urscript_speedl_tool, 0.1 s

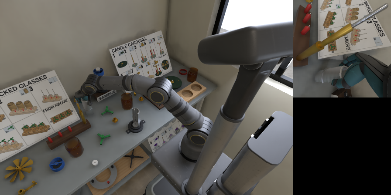R -337 711 676, 6 97 25, -98 0 21, 39, tips 13 12 104, 18 62 105, 3 65 105. Base. Camera 816, 0 71 71, 100 0 0

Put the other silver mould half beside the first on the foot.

speedl(in_tool([-0.020, 0.000, -0.073, 0.00, 0.00, 0.00]), a=5)
rq_move(178)
set_thumb([0.000, 0.000, 0.000])
set_index([0.000, 0.000, 0.000])
set_middle([0.000, 0.000, 0.000])
set_base([0.000, 0.000, 0.00])
